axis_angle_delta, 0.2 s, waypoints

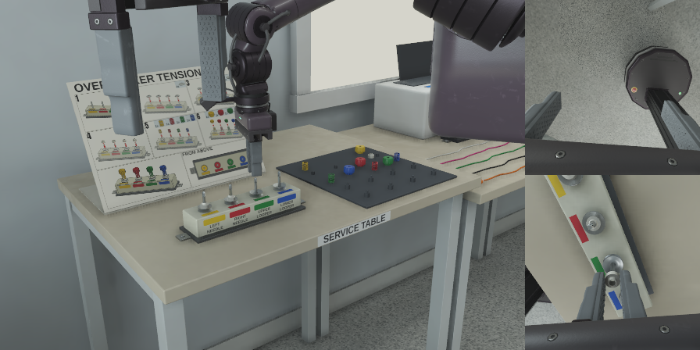R 500 -155 955, 0 0 -100, 67 -74 0, 16. L 286 395 1220, 0 0 -100, 0 -100 0, 110. Base. Camera 37 742 1308, 42 -84 -34, -90 -43 -3

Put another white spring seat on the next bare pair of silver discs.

right position: 0.0 0.1 -0.2; rotation: 0.95 -0.26 0.17 0.3; gripper: 0.0
left position: 0.0 -0.1 0.0; rotation: 0.76 -0.62 -0.19 0.1
base: 0.0 0.0 0.0
